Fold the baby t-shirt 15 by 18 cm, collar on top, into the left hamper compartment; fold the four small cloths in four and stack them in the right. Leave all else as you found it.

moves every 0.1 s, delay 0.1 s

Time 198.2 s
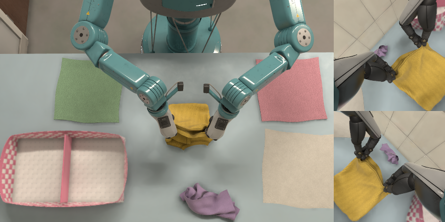C576 R500785308509598516524513404000t513542625i521549625m502548624e435745372 L534786307492598516525486596000t516456625i523445627m505461621e598747370

hold
hold
hold
hold
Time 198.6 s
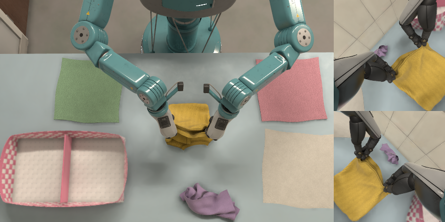C576 R500785308509598516524513404000t513542625i521549625m502548624e435745372 L534786307492598516525486596000t516456625i523445627m505461621e598747370

hold
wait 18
R499496504501500501500e497494499 L500495505
R499491510 L500490511501500500500
R500486517502500500500 L501485518502501500500
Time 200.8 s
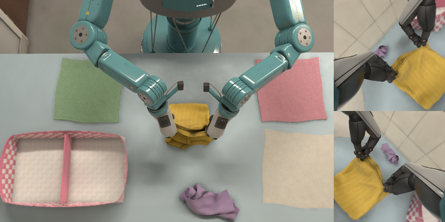C576 R500783310508598516524514404000t513542625i521549625m502548624e434743372 L534784309492598516525486596000t516456625i523445627m505461621e599746370

R500483522502500501500 L501482524502501500500
R499484524502500501500 L501483527502500500500
R500487525503500501500 L501486527502500500500
R500491524 L500491526503500499500
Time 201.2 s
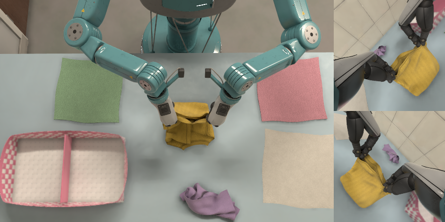C576 R500777319508598519524516404000t513542625i521549625m502548624e431742373 L534777318492598518526484595000t516456625i523445627m505461621e603745371

R500494524502500501500 L500495525503500499500
R500497525503500501500 L500497525
R500498525 L500498525502500500500
R500498525502499500500 L500499525502500500500
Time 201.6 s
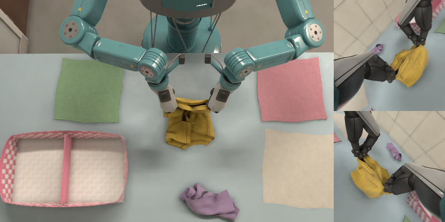C576 R500775331507597522523520405000t513542625i521549625m502548624e427742374 L534775331493597521526481595000t516456625i523445627m505461621e607746374

R500499525 L499499525
R500501525e492500504 L500501525
R500504525 L500504524
R500507524500500500500 L500507524e507503505
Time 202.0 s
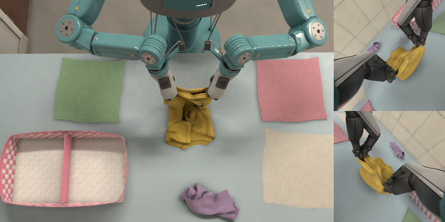C576 R500775340507597523524520405000t513542625i521549625m502548624e424743376 L534775340493597522526481595000t516456625i523445627m505461621e609747375

R500510524499500500500 L500510524499500500500
R499511523498500499500 L500511523
R499511523 L500512522499501500500
R500512522498500500500 L500512522498501501500
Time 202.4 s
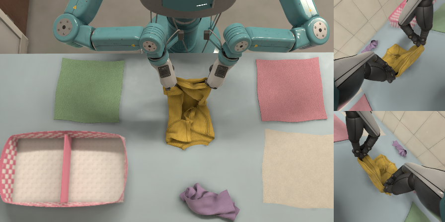C576 R500780351508598520524518405000t513542625i521549625m502548624e420747379 L534780351493598520526482595000t516456625i523445627m505461621e613751379

R500514521497500500500 L500513521497500501500
R500515520496500499500 L500515520496500501500
R500516519496500499500 L500516519496500501500
R500516519496500499500 L500516519495500501500
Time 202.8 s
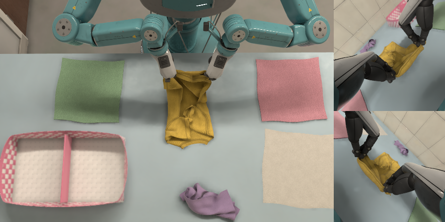C576 R500785359508598516524513404000t513542625i521549625m502548624e418750382 L534785359491598515527487596000t516456625i523445627m505461621e615754382

R499516518495500499500 L500517518495500501500
R499517516494500498500 L500518516495500501500
R500518515494500498500 L500518515494500502500
R500519514494500499500e495512511 L500518514494500502500
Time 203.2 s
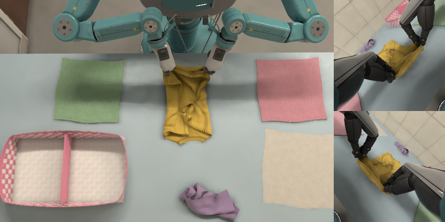C576 R499793367511599507524504403000t513542625i521549625m502548624e416758388 L534794367489599507526497596000t516456625i523445627m505461621e618761389

R500519513494500499500 L500518513494500502500
R500517512494500498500 L500517512494500502500e505510513
R499516511494500498500 L500516511494500501500e505509513
R499515510494500498500 L500516509494500501500e504509513
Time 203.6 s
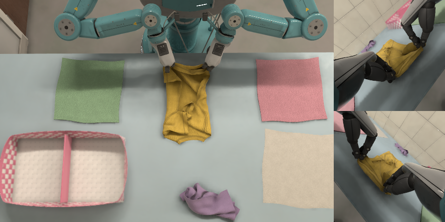C576 R500800371513599499524496403000t513542625i521549625m502548624e414762392 L534800371486599499527505596000t516456625i523445627m505461621e620765393

R500513509494500498500 L500515508494500502500
R500511507495500499500 L501512507495500501500
R500508505497500499500 L501508505496500501500
R500505503 L500504503
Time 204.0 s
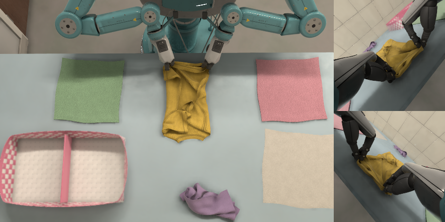C576 R500805374515598490524487404000t513542625i521549625m502548624e413767398 L534806374484598490526514595000t516456625i523445627m505461621e622769400

R500502501499500500500
hold
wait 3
R499500499
hold
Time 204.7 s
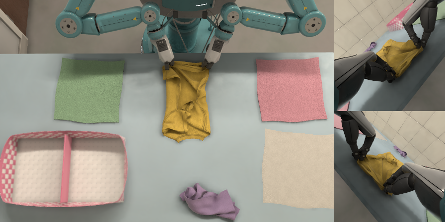C576 R500806375515598490524486404000t513542625i521549625m502548624e413767398 L534806374484598490526514595000t516456625i523445627m505461621e622770400

hold
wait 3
R500501500
hold
hold
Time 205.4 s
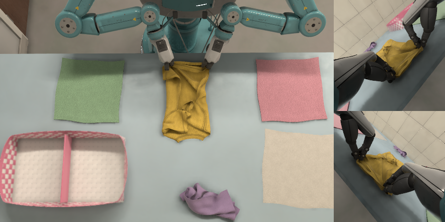C576 R499806374515598490524486404000t513542625i521549625m502548624e413767398 L534806374484598490526514595000t516456625i523445627m505461621e622770400

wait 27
R500500499 L500500499
R500500497 L500500497 B498499500
R500500494 L501500494 B495499500
R501499492 L501500492 B492499500
R502500490 L501499490 B489499500
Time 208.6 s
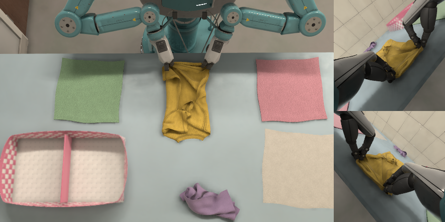C576 R499806374515598490524486404000t513542625i521549625m502548624e412766399 L534806374484598490526514595000t516456625i523445627m505461621e622769401

R502500488 L501499488 B488499500
R501500487 L502500487 B487499500
R501500487e501494493 L502500487 B487498500
R502500488 L501500488 B488498500
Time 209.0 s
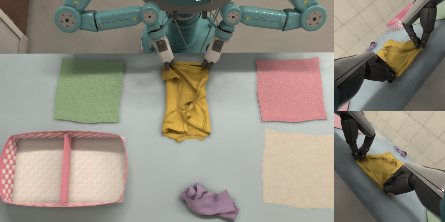C576 R499806374515598490524486404000t513542625i521549625m502548624e412765403 L534806375484598490526514595000t516456625i523445627m505461621e622767406

R501500490 L500500490 B491499500
R501500492 L501500492 B493500500
R501500496
R500500499
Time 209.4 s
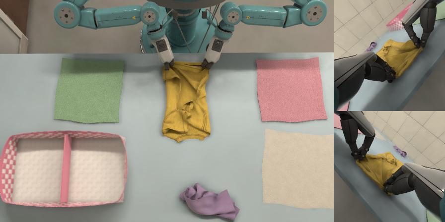C576 R500806374515598490524486404000t513542625i521549625m502548624e412764405 L534806375484598490526514595000t516456625i523445627m505461621e622766408

L500500499
hold
hold
R502498500 L502498501
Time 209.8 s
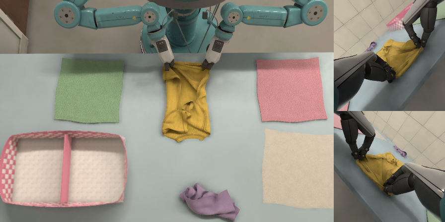C576 R500806374515598490524486404000t513542625i521549625m502548624e412764405 L534806374484598490526514595000t516456625i523445627m505461621e622766408

R504497500499500500500 L504496501499500500500
R507495501498499499500 L507494501
R508494502498499499500 L509494502498500500500
R509494502498499499500 L509494503
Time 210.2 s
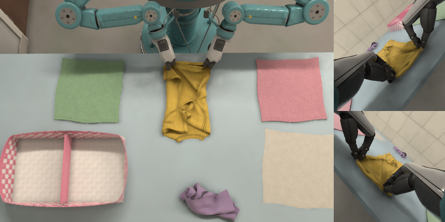C576 R501805374515598488525485404000t513542625i521549625m502548624e414764404 L536805375484598489526515595000t516456625i523445627m505461621e624765409

R510495502 L509496503498499501500
R510499502498499499500 L509499503
R509502502 L510502503499499500500
R510505502 L510504504499498500500
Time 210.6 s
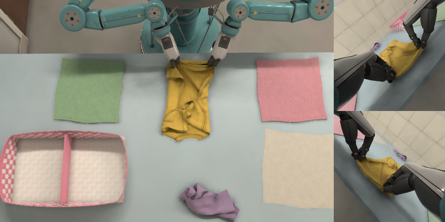C576 R506803375517598486526482405000t513542625i521549625m502548624e418766403 L541803376483598486525518595000t516456625i523445627m505461621e629763413

R510506502498500500500 L511506504498498500500
R509507503498499500500 L510507504498498500500
R508506502 L509507503499498500500
R506505501499499499500 L506506502499498501500
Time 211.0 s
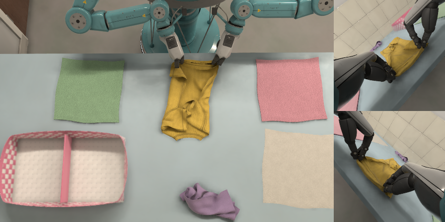C576 R510806376517597484527480406000t513542625i521549625m502548624e422769403 L545806377484597483522520595000t516456625i523445627m505461621e632762418

R504504501 L505504501
R502502501 L502502501500499500500
hold
hold
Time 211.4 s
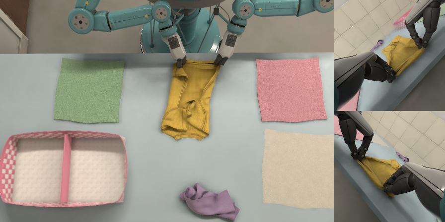C576 R511807376518597484527479406000t513542625i521549625m502548624e422770403 L547807378484597482521521596000t516456625i523445627m505461621e633762419

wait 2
R500500501t505530486i498482491m503494496
R499500502t503514494i499495497m502502499
R499500503t502495499i500511501m500512501e501498498
R499500504500501501500t502487500i500515501m500515501
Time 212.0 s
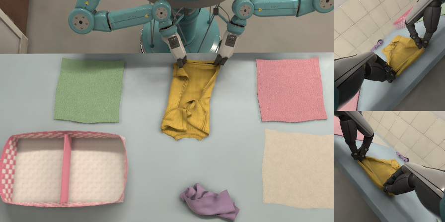C576 R511807377518597483527479406000t514542625i521550625m504549624e422770403 L546807378484597482520521596000t516456625i523445627m505461621e633762419

R499499503t503485500i500516500m500514501
R500500503t501489500i500508499
Rt500497500i500502499m500502500
R500499500i500498500
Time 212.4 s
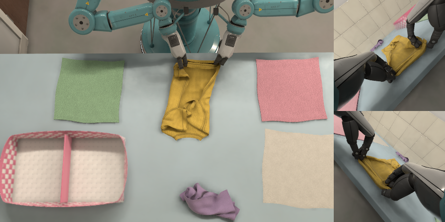C576 R511807378517597483526479406022t516529624i521566626m504565625e423770403 L546807378484597482520521596000t516456625i523445627m505461621e633763419

R500495500501499500500
R500491500502499500500
R499485499504499501500
R499480499505498502500
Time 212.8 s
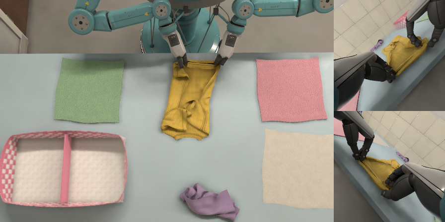C576 R511805378517597485527481406020t515529624i521564625m504565625e423769402 L546807378484597482520521596000t516456625i523445627m505461621e633763419

R500479499506498502500
R499481499506498502500
R493484496504497502500
R486486491504496502500e485480495
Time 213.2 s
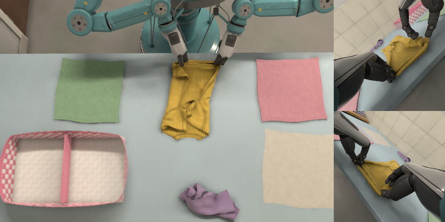C576 R510797378515599493530489405020t515529624i521564625m504565625e423765398 L546807378484597482520521596000t516456625i523445627m505461621e633763419

R478488486504496503500e476476500
R471488482504495503500e470475506
R468490481503495503500e468475510
R469491481503495502500
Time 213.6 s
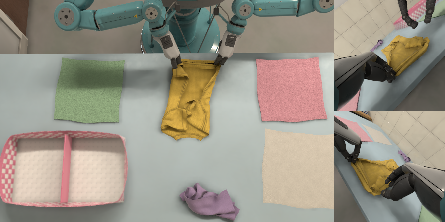C576 R501791373511599500536496407020t515529624i521564625m504565625e414756398 L547807378484597482520521596000t516456625i523445627m505461621e633762419

R476493485502496502500
R483496490
R491498494501499501500
hold
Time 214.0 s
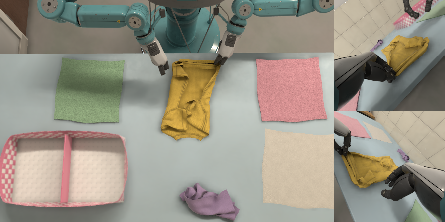C576 R491788367508600503542499409020t515529624i521564625m504565625e404748402 L546807378484597482520521596000t516456625i523445627m505461621e633763419

hold
hold
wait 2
R500501501
hold
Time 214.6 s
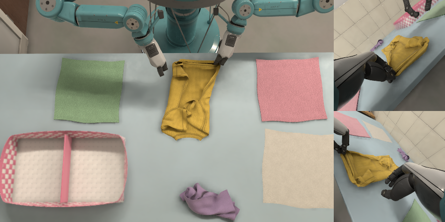C576 R490788366508600504542500409020t515529624i521564625m504565625e404748402 L546807378484597482520521596000t516456625i523445627m505461621e633763419

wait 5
R501500500
hold
hold
hold
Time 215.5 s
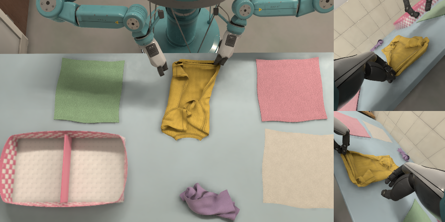C576 R490788367508600504542500409020t515529624i521564625m504565625e404748402 L546807378484597482520521596000t516456625i523445627m505461621e633763419

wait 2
L500500498 B499500500
L500500495 B496500500
L500500492 B493500500
L500500490 B490500500
L500500488 B488500500
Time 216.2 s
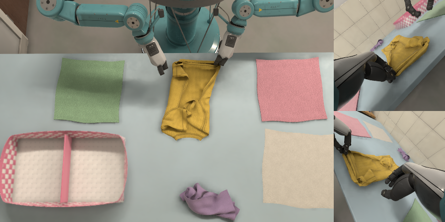C576 R490788368508600504542500409020t515529624i521564625m504565625e404748404 L547807377484597483520521596000t516456625i523445627m505461621e633762420

L500499487e499495493 B487500500
L500499486e499495492 B486500500
L500500486 B486500500
L500500487 B488500500
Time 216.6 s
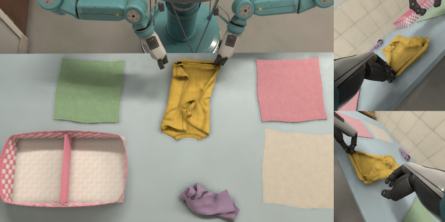C576 R490788375508600504542500409020t515529624i521564625m504565625e404748411 L547807378484597483520521596000t516456625i523445627m505461621e632761424

L500500489 B489500500
L500500491 B491500500
L500500494 B494500500
L500500496
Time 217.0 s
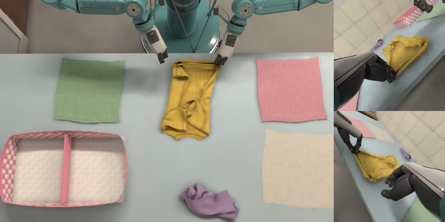C576 R490788379508600504542500409020t515529624i521564625m504565625e404748415 L547807378484597483520521596000t516456625i523445627m505461621e631760426

hold
hold
hold
hold
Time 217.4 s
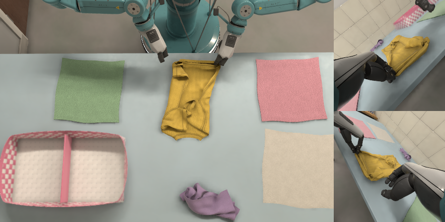C576 R490788380508600504542500409020t515529624i521564625m504565625e404748415 L547807377484597482520521596000t516456625i523445627m505461621e631760426

hold
Ri500501500
R501500497501502500500t500496500i500504500m500504500 L500500500
R503501494501505501500
R506502489502509501500m500503500
R507503485504512501500
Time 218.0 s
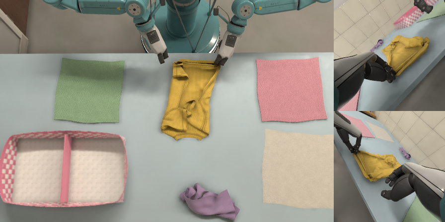C576 R491788378507600505537502407027t515526624i521567625m504568625e408749413 L547807377484597482520521596000t516456625i523445627m505461621e631760426

R508503482505514502500
R509504481505516502500
R510505481505518502500
R510505482505518502500
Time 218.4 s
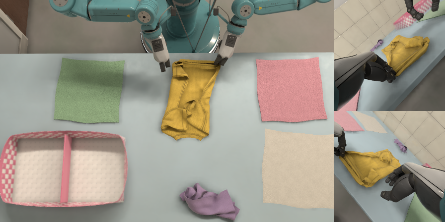C576 R495790370507599511516510402028t515525624i521568626m504568625e418751406 L547807377484597482520521596000t516456625i523445627m505461621e631760426

R510505485505517501500
R509505489505516501500
R508506493505515500500
R507507495505515500500
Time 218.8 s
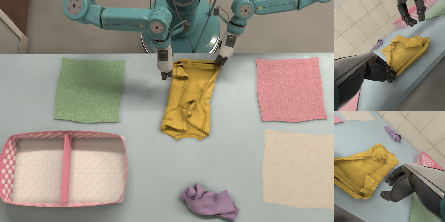C576 R499792365508598517491518402028t515525624i521568626m504568625e428753401 L547807377484597482520521596000t516456625i523445627m505461621e631760426

R507509496506515499500e516503495
R507510497506514499500
R506510497506513499500
R506510498505513499500
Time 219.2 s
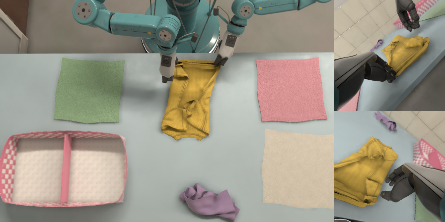C576 R501796363513596523473526407028t515525624i521568626m504568625e433754400 L547807377484597482520521596000t516456625i523445627m505461621e631760426

R505510499504510499500
R503511499503507499500
R501511499502505499500
R501510500501503500500
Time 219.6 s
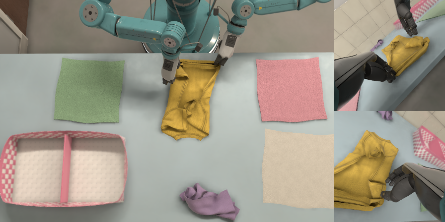C576 R504800363519595527460532414028t515525624i521568626m504568625e438757400 L547807377484597482520521596000t516456625i523445627m505461621e631760426

R501510501501502500500
R501510501501502499500
R500508501
R500505500
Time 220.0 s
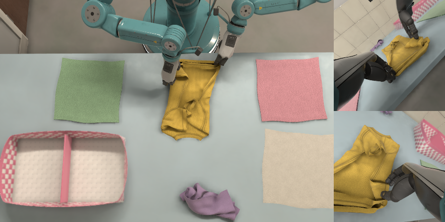C576 R504805363521594528456534417028t515525624i521568626m504568625e438759401 L547807377484597482520521596000t516456625i523445627m505461621e631760426

hold
R500501500
hold
hold
hold
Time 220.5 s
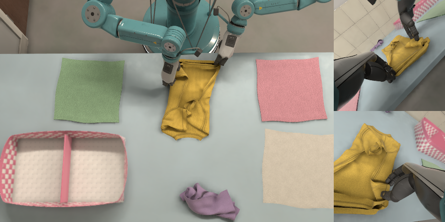C576 R504806363521594528456534417028t515525624i521568625m504568625e438760401 L547807377484597482520521596000t516456625i523445627m505461621e631760426

R501500502t500506500i500495500m500495500
R503500503
R504501504t500506500i500494500m500495500
R504501504t500505500i500494500m500495500
R503500504t500504500i500494500m500495500
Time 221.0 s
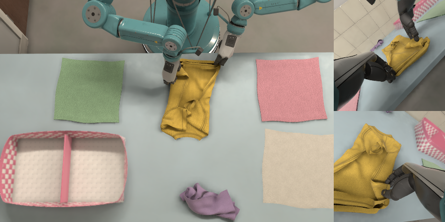C576 R505806364521594528456534417016t515531624i521562626m504563625e439760401 L547807377484597482520521596000t516456625i523445627m505461621e631760426

R502500503t500504500i500494500m500495500
R501501502t500504500i500494500m500495500
R501501502t500505500i500494500m500495500
R501500501500501500500t500505500i500493499m500495500
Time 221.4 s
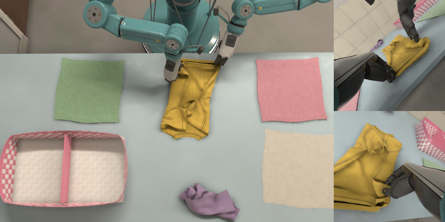C576 R506806366521594528456534417005t516536625i521555626m504557625e440761401 L547807377484597482520521596000t516456625i523445627m505461621e631760426

Rt500505500i500493499m500495500
Rt500506500i500494499m500495500
Rt500508499m500494499
Rt500506499i499496499m500499500
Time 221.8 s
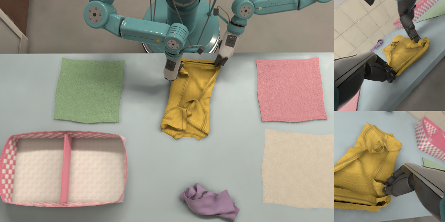C576 R506806366521594527455534417000t515538626i522552626m504551626e440761401 L547807377484597482520521596000t516456625i523445627m505461621e631760426

Rt501517494i498489496m501496498
Rt503528488i497481492m501493496
Rt504535482i497475488m501489494
hold
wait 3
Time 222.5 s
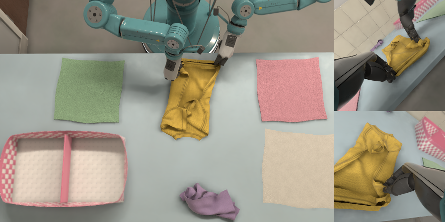C576 R506806366521594527455534417000t515540625i522550626m504548625e440761401 L547807377484597482520521596000t516456625i523445627m505461621e631760426

R499498501500500501500
R498495502499500501500
R497492502498499501500
R496491502497499502500
R496491502
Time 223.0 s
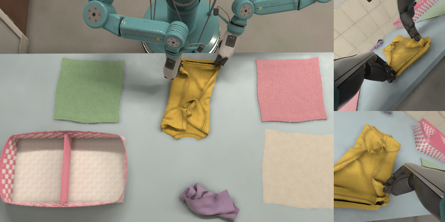C576 R505804366519595526456532416000t515540625i522550626m504548625e439760401 L547807377484597482520521596000t516456625i523445627m505461621e631760426

R497493502499500501500
hold
hold
hold
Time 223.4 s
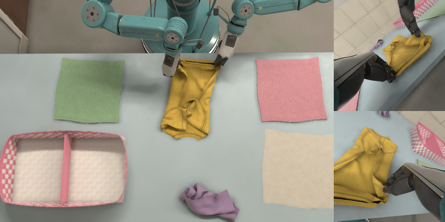C576 R504801367518595524455530416000t515540625i522550626m504548625e438759401 L547807377484597482520521596000t516456625i523445627m505461621e631760426

R498499502499502501500 L500499500
R496497505497503501500e496497499 L500498500
R492496508495505502500e493492498 L501496500
R489495509495507503500e492489497 L501494500
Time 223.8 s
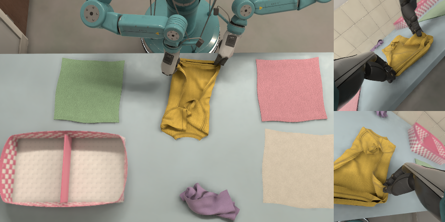C576 R502800369517597519451525417000t515540625i522550626m504548625e436758400 L547806377484597483520521596000t516456625i523445627m505461621e631760426

R488495510495508504500e493488496 L501493500
R488496510494508504500e494488496 L501494500
R488498509494507504500e494488496 L501494500
R488500509495506504500e495488496 L501493501499500500500
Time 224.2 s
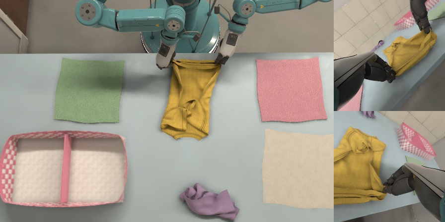C576 R497799373514599509441515421000t515540625i521550626m504548625e433753399 L547803377484597482520521596000t516456625i523445627m505461621e632759426

R488500508496505504500e495488496 L501492501
R488500508496505504500e496488497 L501492501498500500500
R489500508497504503500e497490497 L501494501498500500500
R491500507497504503500e498493498 L501496502498500501500
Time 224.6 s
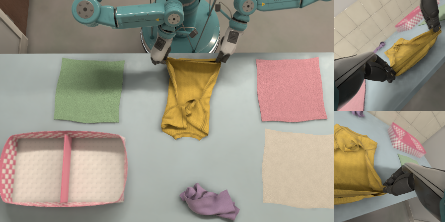C576 R492799375509600502435508424000t515540625i522550626m504548625e432749398 L547800378484597480521523595000t516456625i523445627m505461621e633758426

R493501506498504503500e501495498 L500499503498500501500
R495501507498503503500e502495498 L500500505498500500500
R496503507498503502500e503496498 L500501506498500500500
R496503505498503502500e503497498 L500501506
